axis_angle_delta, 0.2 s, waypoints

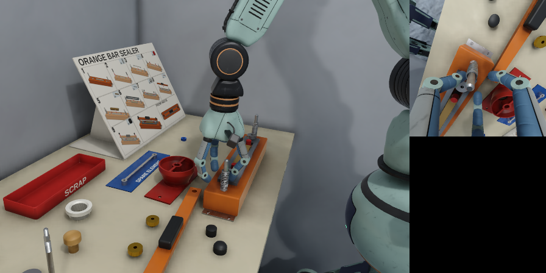R 320 140 78, 0 0 -100, 99 16 0, 44, tips 0 -31 147, 26 15 147, -26 15 146. Base. Camera 51 748 437, 42 -82 -38, -88 -48 7

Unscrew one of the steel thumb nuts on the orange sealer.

position: 1.2 -3.8 0.0; rotation: 0.85 -0.46 -0.25 0.2; gripper: 4.4; thumb: 0.0 0.0 0.0; index: 0.0 0.0 0.0; middle: 0.0 0.0 0.0
base: 0.0 0.0 0.0
